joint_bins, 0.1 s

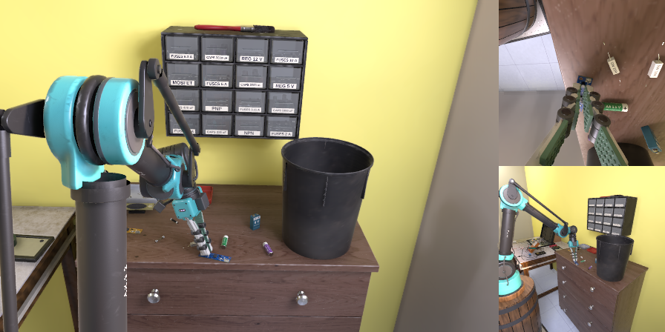R joints 10 15 127 -18 94 -77, 703 -207 27, -13 -28 -95, 91 -41 0, 5. Camera -183 -174 680, 90 -14 -42, -14 -99 4

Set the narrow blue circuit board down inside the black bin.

130 126 123 129 127 133 0
